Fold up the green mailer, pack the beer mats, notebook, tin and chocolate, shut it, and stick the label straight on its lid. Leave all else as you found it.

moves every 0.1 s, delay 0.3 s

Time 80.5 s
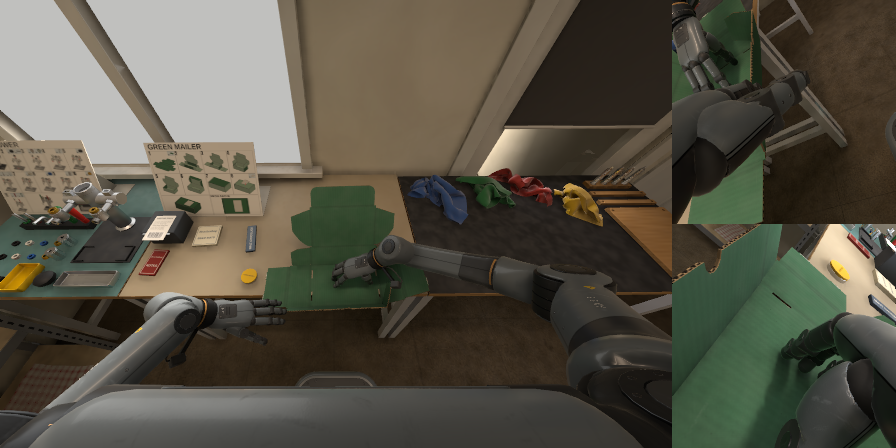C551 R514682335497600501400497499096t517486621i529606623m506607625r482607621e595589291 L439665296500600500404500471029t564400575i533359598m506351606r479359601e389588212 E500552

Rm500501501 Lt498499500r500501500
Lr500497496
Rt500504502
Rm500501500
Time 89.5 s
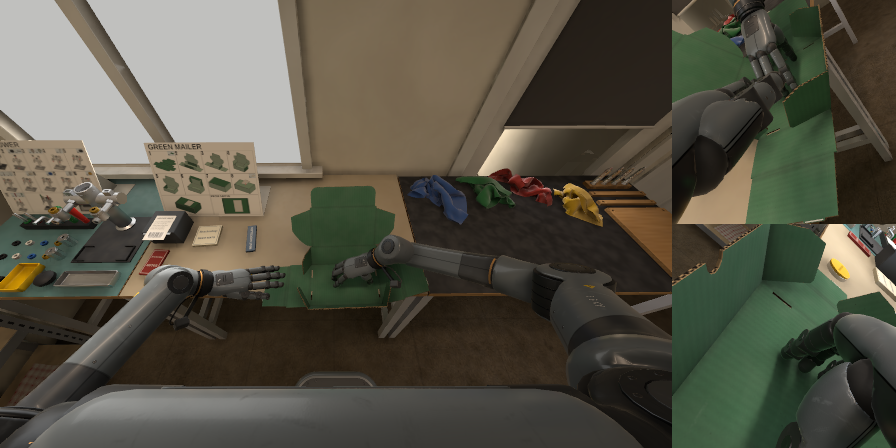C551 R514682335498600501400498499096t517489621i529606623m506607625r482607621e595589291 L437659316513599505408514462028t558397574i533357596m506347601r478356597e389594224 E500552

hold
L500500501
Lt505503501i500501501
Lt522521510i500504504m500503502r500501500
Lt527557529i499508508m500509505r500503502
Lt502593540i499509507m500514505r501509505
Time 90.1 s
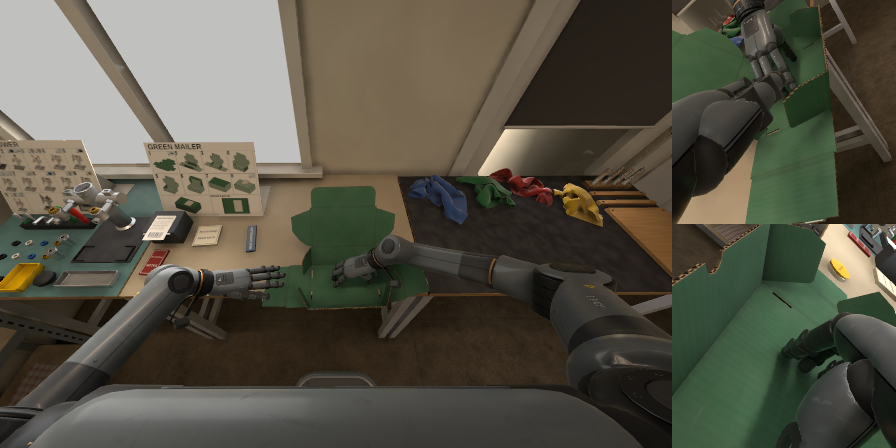C551 R514682335498600501400498499096t517489622i529606623m506607625r482607621e595589291 L437659316513599505408514462030t561399575i533358597m506347601r478356597e389594224 E500552

Lt453610528i499508505m500518503r501510505
Lt434586507i499505503m500512501r501506502
Lt454548492r500503501
Lt482521489i500501501r500503501
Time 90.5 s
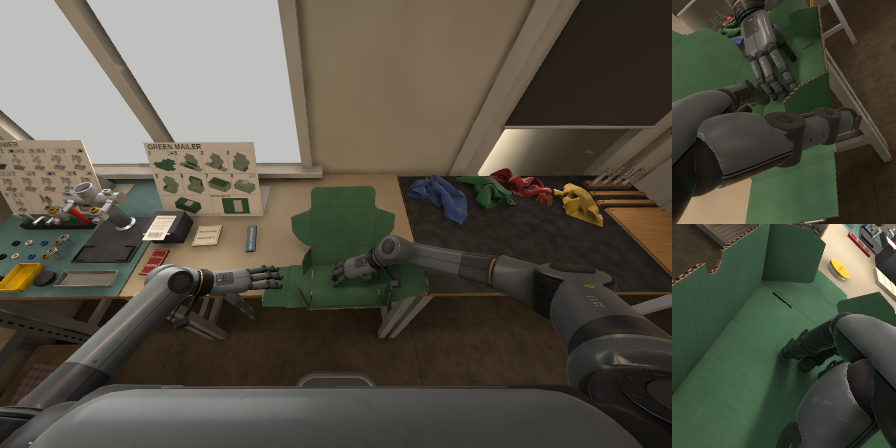C551 R514682335498600501400498499096t517489622i529606623m506607625r482607621e595589291 L437659316513599505408514462096t569487616i532368605m506363608r479365603e389594224 E500552

Lt491508494
hold
hold
hold
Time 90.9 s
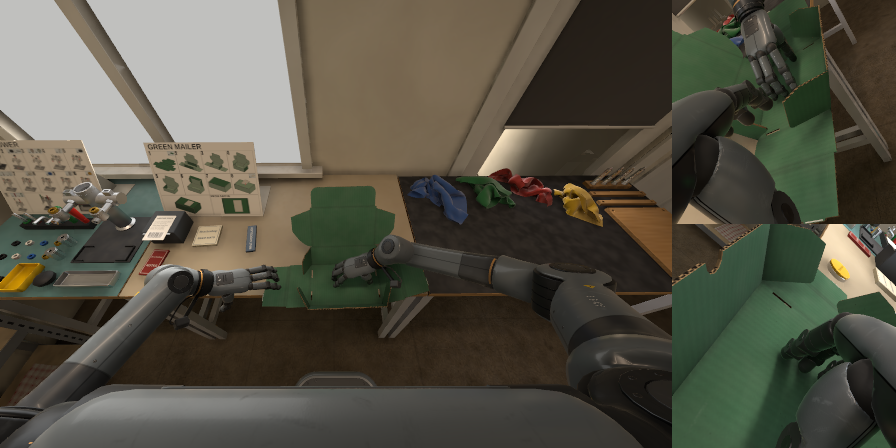C551 R514682335498600501400498499096t517489622i529606623m506607625r482607621e595589291 L437659316513599505408514462096t522536608i532370606m506369608r479369604e389594224 E500552

Rm500498501
hold
hold
Rm500498500
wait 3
Rm500498501
hold
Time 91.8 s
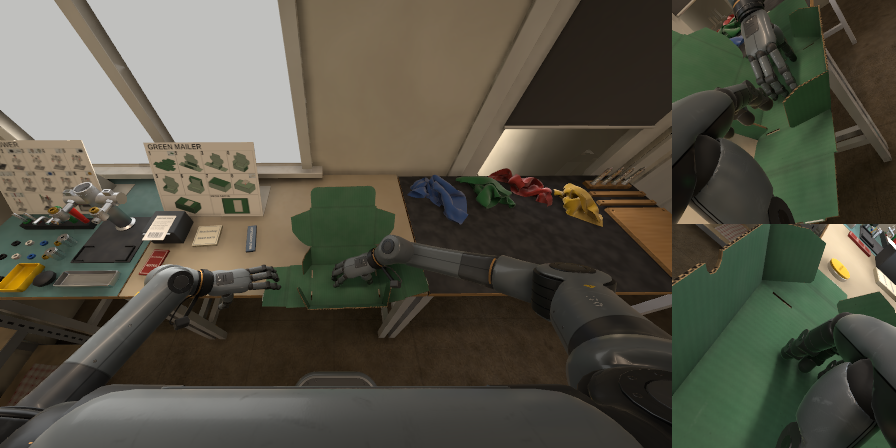C551 R514682335499600501400499499096t517489622i529606623m506607624r482607621e595589291 L437659316513599505408514462096t517537607i532370606m506369608r480370604e389594224 E500552

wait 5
Rm500498502
hold
hold
hold
hold
Rm500498500
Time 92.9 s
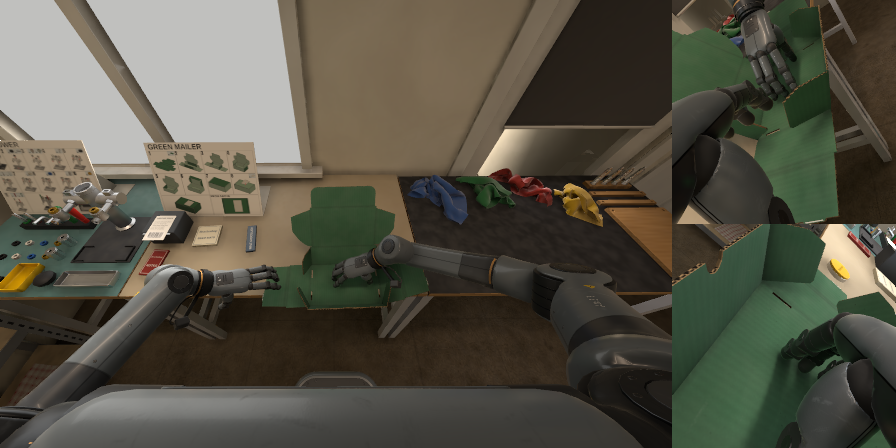C551 R514682335498600501400498499096t517489622i529606623m506607625r482607621e595589291 L437659316513599505408514462096t517537607i532370606m506369608r480370604e389594224 E500552

hold
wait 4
L501500502499499498500
L509499505494496491500
L517497509488493483500
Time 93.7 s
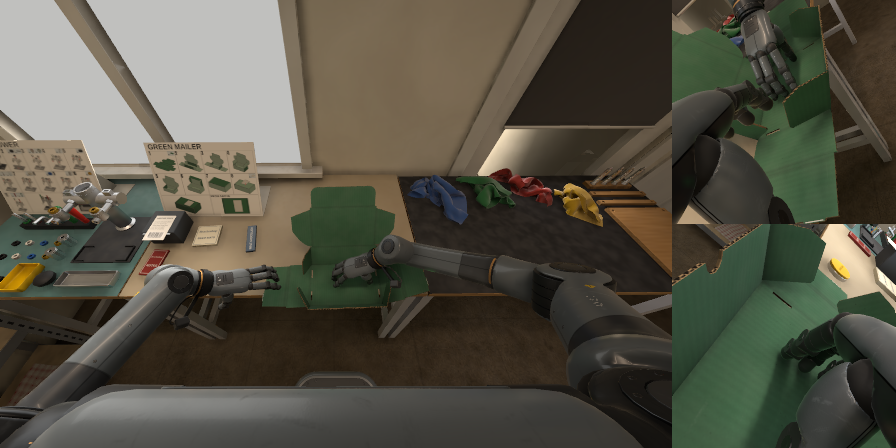C551 R514682335498600501400498499096t517489622i529606623m506607624r482607621e595589291 L437659316513599505408514462096t517537607i532370606m506369608r480370604e389594224 E500552

L520496512485492479500
L521496512484492478500
L521496511484492478500
L521496510485492479500
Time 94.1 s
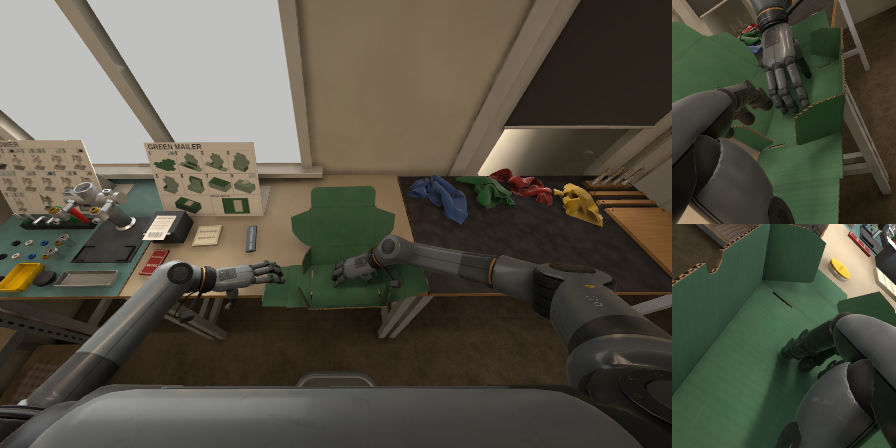C551 R514682335498600501400498499096t517489622i529606623m506607624r482607621e595589291 L444658319534594492416526452096t517537607i532370606m506369608r480370604e392599229 E500552

L521497510485492479500
L521498510484492479500
L521498510484491479500
L521498510485491479500
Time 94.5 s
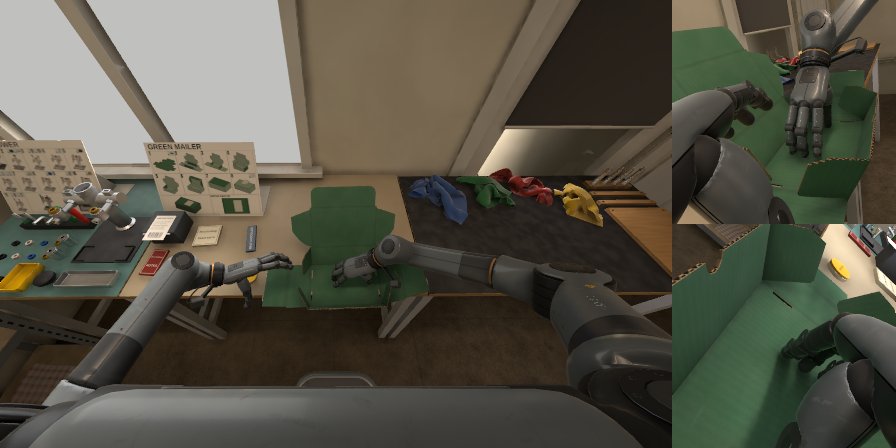C551 R514682335498600501400498499096t517489622i529606623m506607624r482607621e595589291 L454655322563574478434537435096t517537607i532370606m506369608r480370604e398606235 E500552

L521500509485492479500
L523502509487492481500
L525511512492492489500
L526520515497493497500
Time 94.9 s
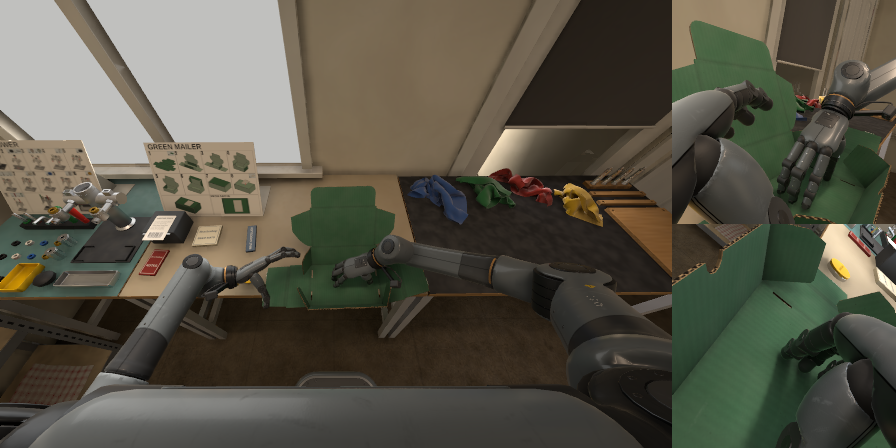C551 R514682335498600501400498499096t517489622i529606623m506607624r482607621e595589291 L466653327588540474458538417096t517537607i532370606m506369608r480370604e407612239 E500552

L522522513500495500500
L516521509500496501500
L510519505500497501500
L505517502
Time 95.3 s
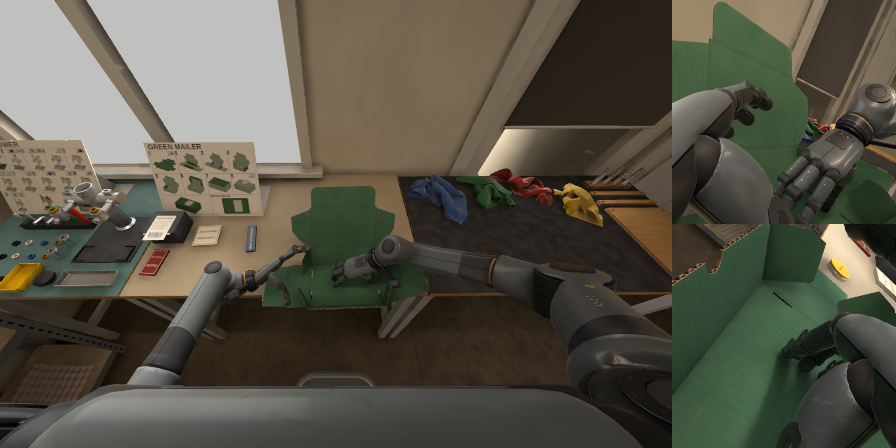C551 R514682335498600501400498499096t517489622i529606623m506607624r482607621e595589291 L475659331592533479468536413096t517537607i532370606m506369608r480370604e416617242 E500552

Rm500498501 L501511501
L500506500
hold
Lr500504503
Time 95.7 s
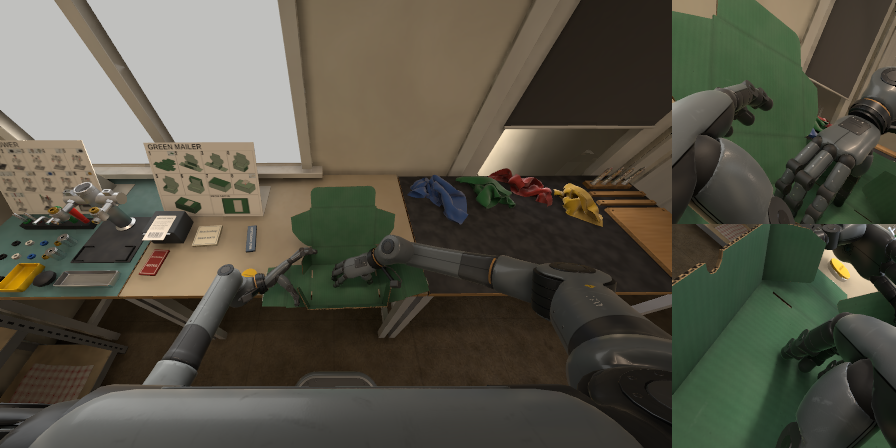C551 R514682336498600501400498499096t517489622i529606623m506607624r482607621e595589291 L478665333593533483470537412096t517537607i532370606m506369608r479367602e420618245 E500552

hold
Lr501505504
hold
Lr501505504
Lr501505504
R502497499499500500500
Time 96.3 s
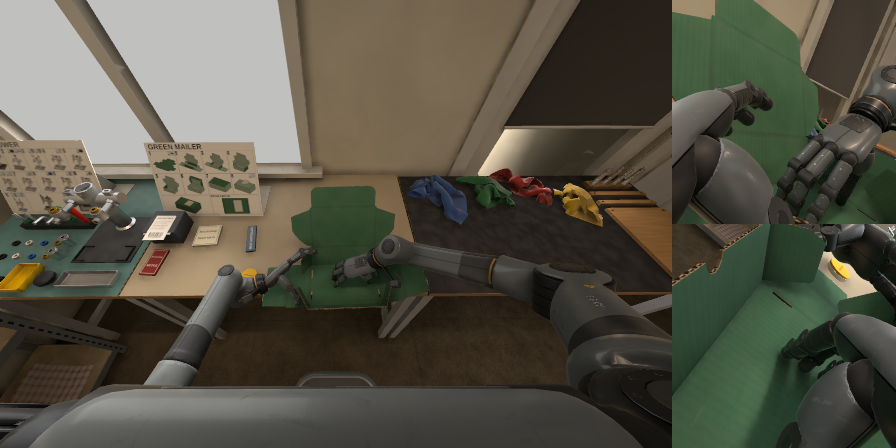C551 R514682336498600501400498499096t517489622i529606623m506607625r482607621e595589291 L478665333592534483470538413096t517537607i532370606m506369608r479368602e420618245 E500552

R503476499 Lr501505504
R503454501t500499500m501500500
R504445501t500496500m500501499 Lr501505504
R509450499m500502499
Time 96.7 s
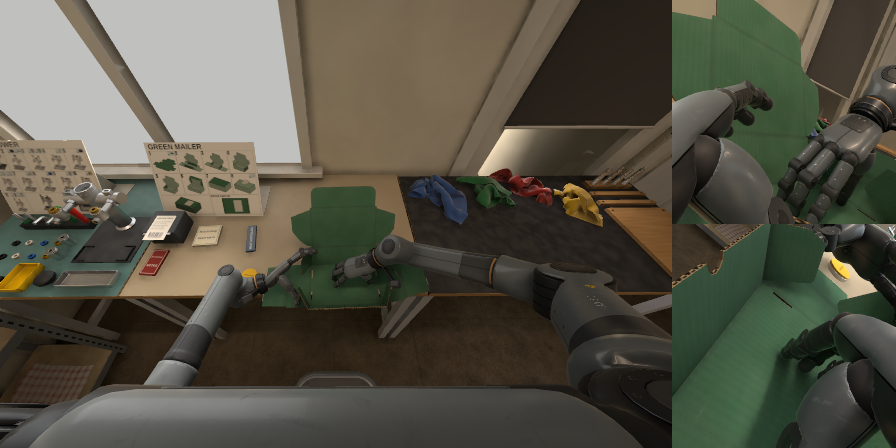C551 R515680335498600500400498499096t517491622i529606623m506606625r482607621e597586291 L478665333593534483470538413096t517537607i532370606m506369608r479368603e420618244 E500552

R521462499 Lr501505504
R534474500
R545484500
R553490499 L501504498
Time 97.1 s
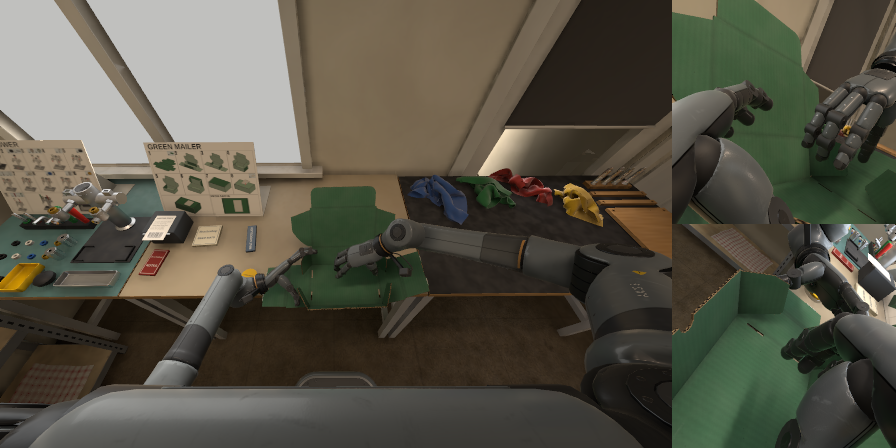C551 R520656335498600501400498499096t517487622i529606623m506607624r482607621e607572291 L478665333593534483470538413096t517537607i532370606m506369608r479369604e420618244 E500552

R555493499
R555495499
R554499498500501503500
R554506498500502506500
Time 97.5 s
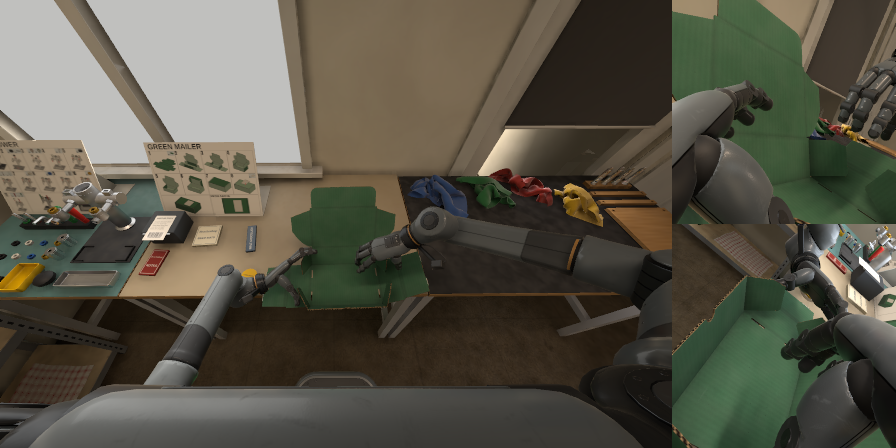C551 R538651334498600500400498499096t517487622i529606623m506607624r482607621e617565279 L478665333593534483470538413096t517537607i532370606m506369608r480369604e420618244 E500552

R555513496500503510500
R555518495500504513500
R554521495500505513500
R552521495501504513500
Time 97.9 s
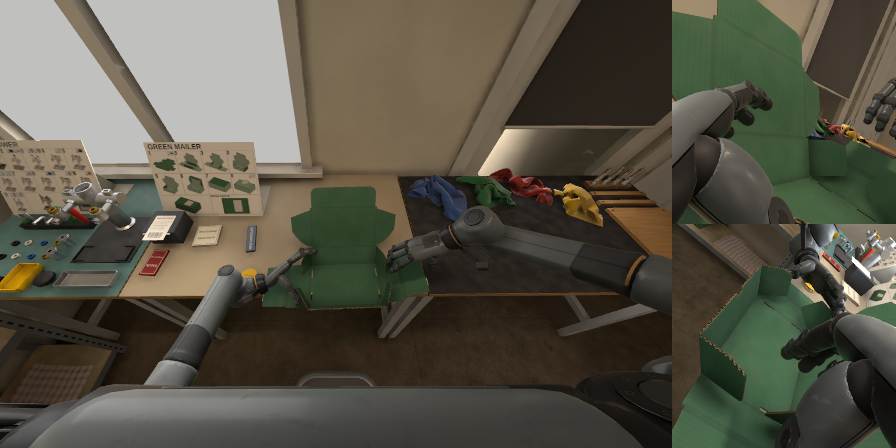C551 R565652333488599501401488502096t517487622i529606623m506607624r482607621e622563267 L478665333593534483470539413096t517537607i532370606m506369608r480369604e420618244 E500552

R549522496501504513500
R538524498500503510500
R517529503
R500532508500501500500
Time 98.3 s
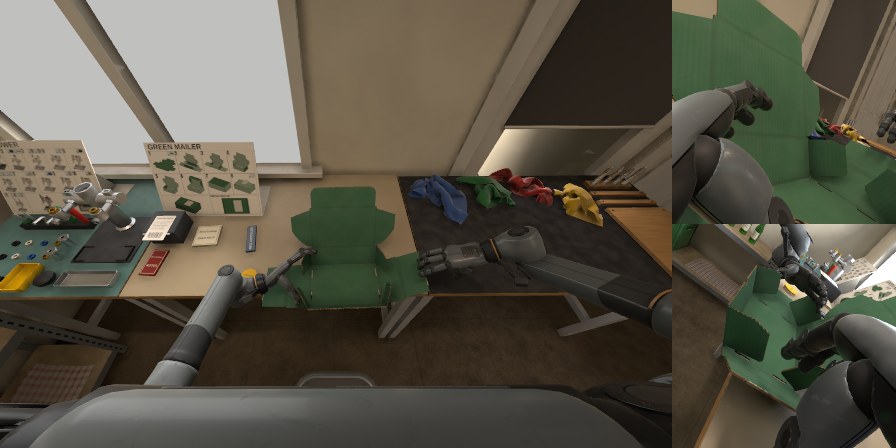C551 R584659331470595503405470507096t517487622i529606623m506607624r482607621e621571262 L478665333592534483470538413096t517537607i532370606m506369608r480369604e420618244 E500552

R494533509
R491525508500500500500
R485506505500500501500
R480490504500500501500
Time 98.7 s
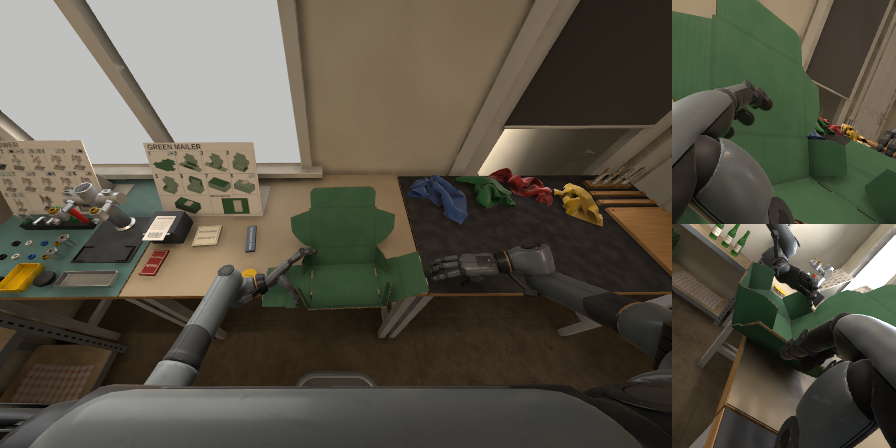C551 R590671332464593504407464509096t517487622i529606623m506607624r482607621e614583267 L478665333592534483470538413096t517537607i532370606m506369608r480369604e420618244 E500552

R478484502500500501500
R475483501
R473483500500500500500 Lr500504503
R472483500500500499500
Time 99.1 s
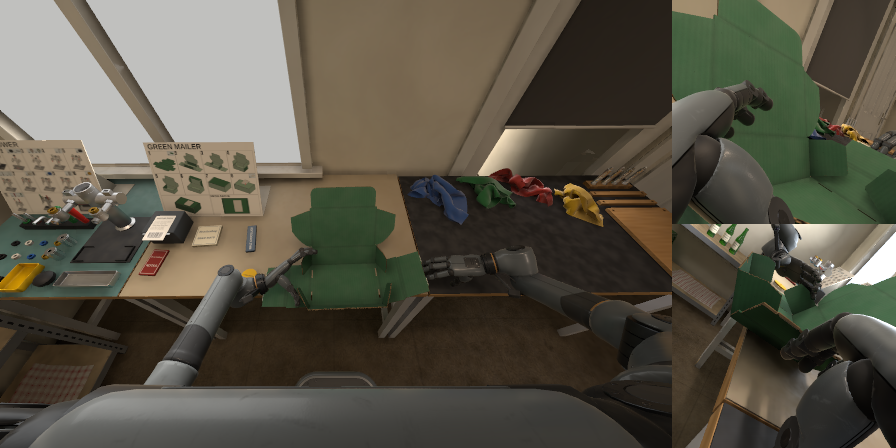C551 R583672334462593504408462509096t517487622i529606623m506607624r482607621e615583267 L478665333592534483470539413096t517537607i532370606m506369608r480369604e420618244 E500552

R472485499500500499500
R473487499500500499500
R473488499
R477489500
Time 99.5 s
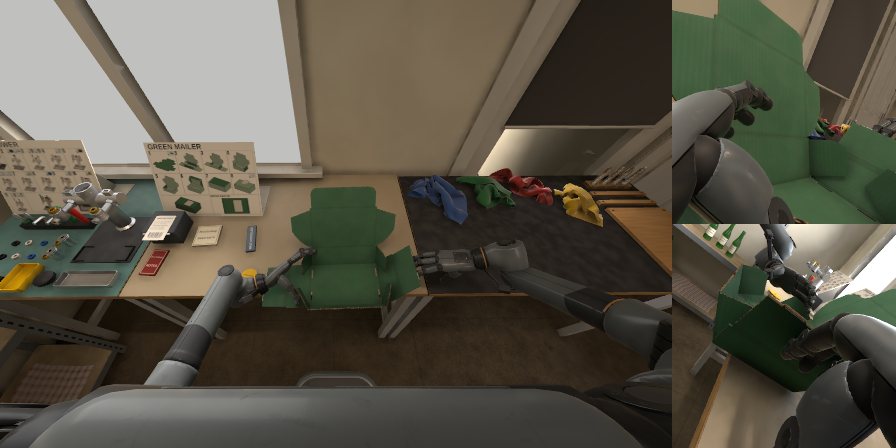C551 R570664334464593504407463510096t517487622i529606623m506607624r482607621e618578265 L478665333592534483470539413096t517537607i532370606m506369608r480369604e420618244 E500552

R487494500500500500500
hold
hold
hold
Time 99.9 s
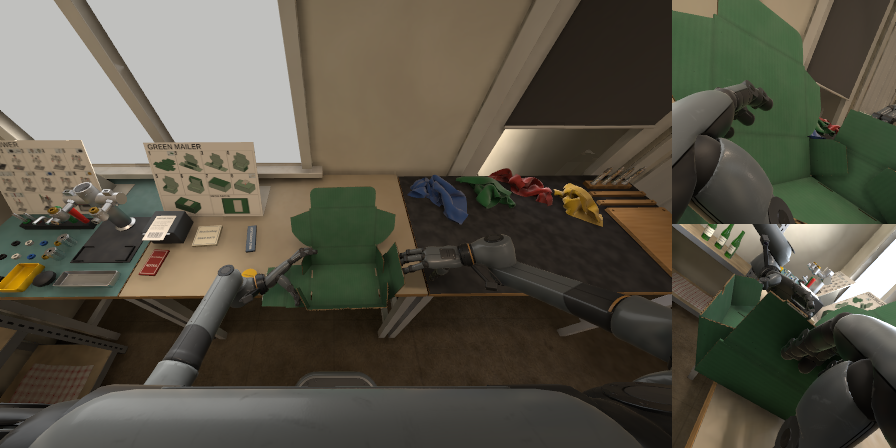C551 R561660333464593504407464510096t517488622i529606623m506607624r482607621e619575264 L478665333593534483470539413096t517537607i532370606m506369608r480369604e420618244 E500552

hold
Rm500501500 L500504497
L501505492r500503503
L502505488
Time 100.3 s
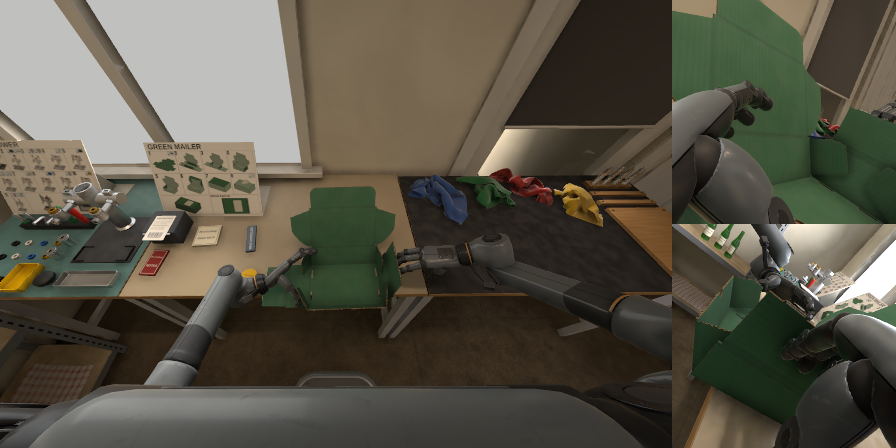C551 R561660333464593504407464509096t517487622i529606624m506607624r482607621e619576264 L478665333592534483470538413096t517537607i532370606m506369608r480369604e420618244 E500552

L503505486496502500500
L503505486r501505504
L503506487496499499500
L504506487496497499500
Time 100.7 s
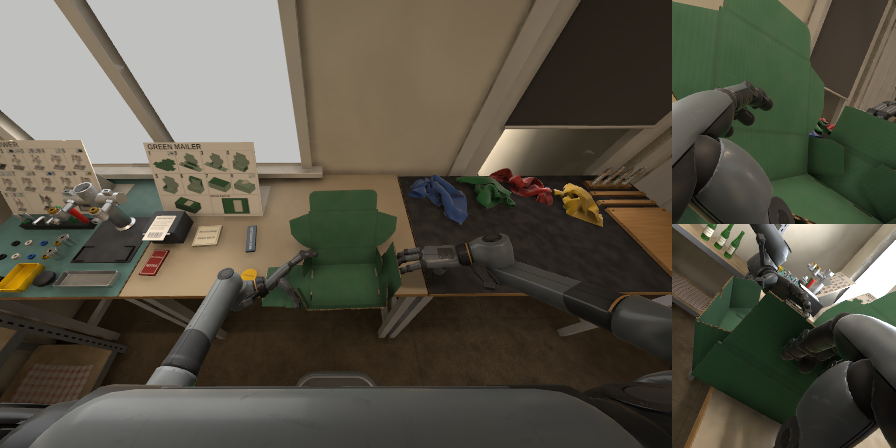C551 R561660333464593504407464509096t517488622i529606624m506607625r482607621e619576264 L479666329592534483469539413096t517537607i532370606m506369608r479368603e420618241 E500552

L505506487496497500500
L506505490497496500500
L507503495497494499500r500503501
L507503498497491499500
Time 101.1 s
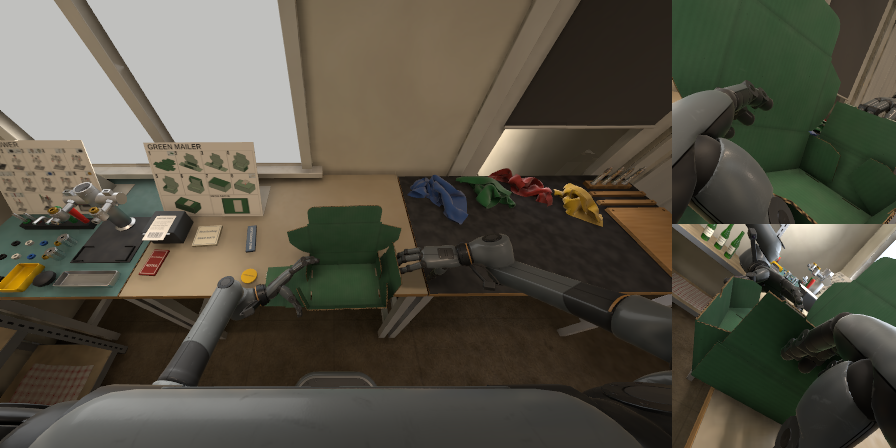C551 R561660333464593504407464509096t517488622i529606624m506607625r482607621e619576264 L481667324593534486472538412096t517537607i532370606m506369608r480370605e421618235 E500552

L507504499497490500500
L506504500497492500500
L503504499497495499500r500502502
hold
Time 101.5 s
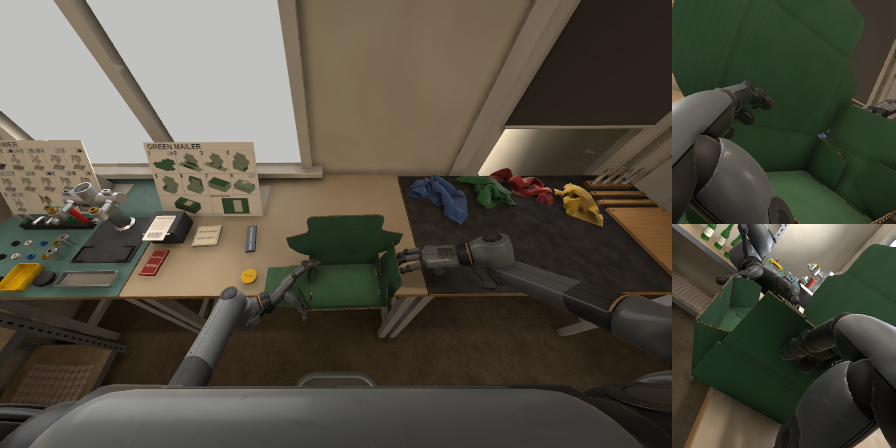C551 R561660333464593504407464510096t517488622i529606624m506607625r482607621e619575264 L484667323594534497483538409096t517537606i532370606m506369608r480370604e425618228 E500552

hold
hold
Ri500502499 L500502502i499505504m500505504r501506505
L499501504497500500500i499511509m500511509r501511509
